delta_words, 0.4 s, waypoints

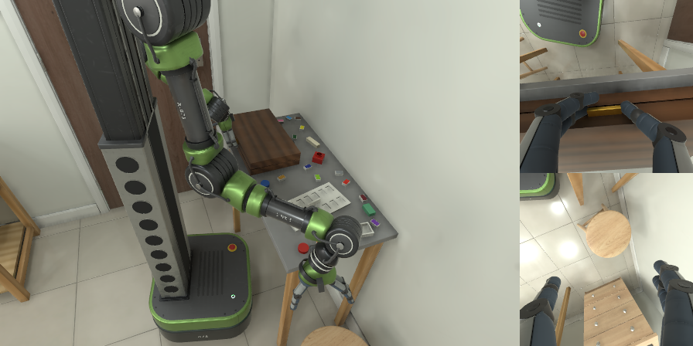R 177 812 382, 22 97 -14, 97 -20 9, 126, tips 0 -75 146, 12 74 147, -12 74 147. L -101 846 1107, 26 96 10, -17 -5 98, 37, tips 0 28 145, 12 -18 144, -12 -32 147. Base. Camera 1700, 1 68 73, 100 -2 0

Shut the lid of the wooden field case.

R right 0 tipaway 0t500500500i500500500m500500500 L down 5 near 1 tipaway 0 open 2t500502500i500498500m500499500 B500500500
